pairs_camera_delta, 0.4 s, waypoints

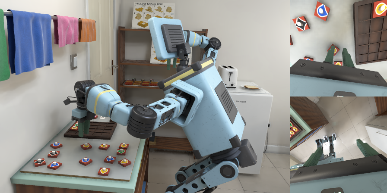R 186 -208 1738, -3 96 27, 43 -23 87, 110. L -276 163 1109, -11 95 31, 45 -23 86, 26. Base. Camera 1392, 3 -96 -27

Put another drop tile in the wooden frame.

R: position x=+0 y=+0 z=+0 | L: position x=+13 y=+18 z=-20 rotation rx=+0.0 ry=-0.5 rz=-0.1 grip=-1 | base forward=+0 left=+0 turn_left=+0.0
